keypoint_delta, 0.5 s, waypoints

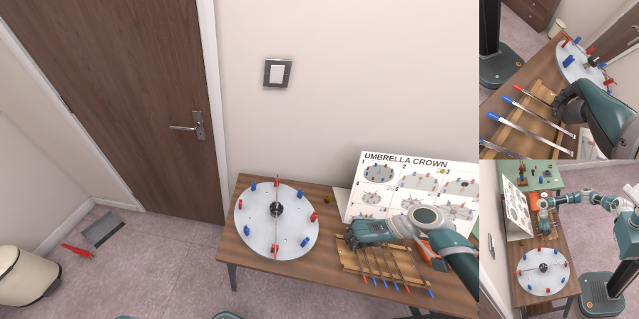R 405 607 216, 0 100 1, -98 0 20, 2, tips 14 38 126, 25 54 126, 6 55 126, -10 40 66, -21 39 60. Base. Camera 638, 0 67 74, 100 0 0

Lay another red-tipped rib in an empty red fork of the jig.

R473420514495500498505500501t503521492i498494497m500492495r500500495l501500496 B500500500
